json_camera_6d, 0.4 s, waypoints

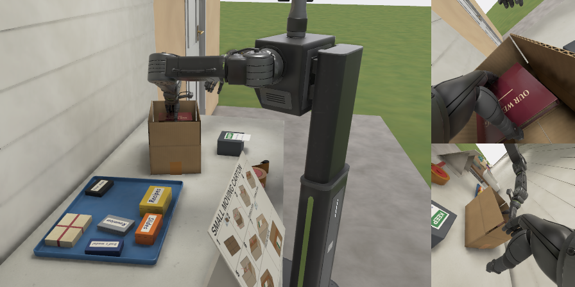R -4 -252 1849, -33 92 19, -47 1 -88, 70, tips 13 -2 104, 17 80 105, 4 81 105, -10 82 102, -23 82 89. L -176 -112 1702, 0 92 40, 10 40 -91, 81, tips 12 15 101, 18 -98 99, 3 -97 102, -10 -97 98, -23 -88 85. Base. Camera 746, 1 -92 -40
{"right": {"position": [-0.004, -0.252, 1.849], "rotation": [0.818, 0.383, -0.429, -0.468, 0.011, -0.884], "gripper": 0.070, "thumb": [0.013, -0.002, 0.104], "index": [0.017, 0.080, 0.105], "middle": [0.004, 0.081, 0.105], "ring": [-0.010, 0.082, 0.102], "little": [-0.023, 0.082, 0.089]}, "left": {"position": [-0.176, -0.112, 1.702], "rotation": [0.995, -0.035, 0.093, 0.099, 0.397, -0.913], "gripper": 0.081, "thumb": [0.012, 0.015, 0.101], "index": [0.018, -0.098, 0.099], "middle": [0.003, -0.097, 0.102], "ring": [-0.010, -0.097, 0.098], "little": [-0.023, -0.088, 0.085]}, "base": [0.000, 0.000, 0.000]}

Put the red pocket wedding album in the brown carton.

{"right": {"position": [-0.004, -0.252, 1.849], "rotation": [0.818, 0.383, -0.429, -0.468, 0.009, -0.884], "gripper": 0.070, "thumb": [0.012, -0.002, 0.104], "index": [0.017, 0.080, 0.105], "middle": [0.004, 0.080, 0.105], "ring": [-0.011, 0.082, 0.102], "little": [-0.023, 0.082, 0.089]}, "left": {"position": [-0.178, -0.008, 1.745], "rotation": [0.995, -0.031, 0.095, 0.099, 0.399, -0.911], "gripper": 0.081, "thumb": [0.010, -0.018, 0.105], "index": [0.018, -0.078, 0.105], "middle": [0.004, -0.080, 0.105], "ring": [-0.010, -0.088, 0.101], "little": [-0.023, -0.088, 0.085]}, "base": [0.000, 0.000, 0.000]}
